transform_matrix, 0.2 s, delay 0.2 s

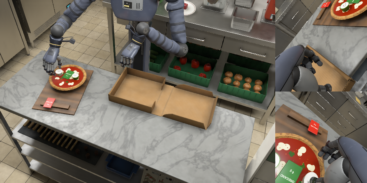R 525 -355 99, 0 0 -100, 99 -16 0, 50, tips 15 13 125, 21 78 126, 4 79 126, -13 73 122, -28 76 110. L 403 33 118, 0 0 -100, -84 55 0, 29, tips 15 -16 124, 15 -78 125, 6 -43 74, -10 -40 66, -21 -39 60. Base. Camera 1566 334 1149, -68 -14 -72, -21 98 1
right matrix: 0.158 0.987 0.002 0.525 0.987 -0.158 -0.002 -0.355 -0.001 0.002 -1.000 0.099; gripper: 0.050; thumb: 0.015 0.013 0.125; index: 0.021 0.078 0.126; middle: 0.004 0.079 0.126; ring: -0.013 0.073 0.122; little: -0.028 0.076 0.110
left matrix: -0.549 -0.836 0.005 0.403 -0.836 0.549 0.000 0.033 -0.003 -0.004 -1.000 0.118; gripper: 0.029; thumb: 0.015 -0.016 0.124; index: 0.015 -0.078 0.125; middle: 0.006 -0.043 0.074; ring: -0.010 -0.040 0.066; little: -0.021 -0.039 0.060
base: 0.000 0.000 0.000

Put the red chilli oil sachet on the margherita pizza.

right matrix: 0.052 0.999 0.003 0.636 0.999 -0.052 0.001 -0.336 0.001 0.003 -1.000 0.103; gripper: 0.088; thumb: 0.015 -0.005 0.125; index: 0.021 0.098 0.126; middle: 0.004 0.099 0.125; ring: -0.013 0.099 0.121; little: -0.028 0.098 0.105
left matrix: -0.549 -0.836 0.002 0.403 -0.836 0.549 -0.001 0.033 0.000 -0.003 -1.000 0.118; index: 0.016 -0.077 0.125; ring: -0.010 -0.040 0.067; little: -0.021 -0.039 0.059
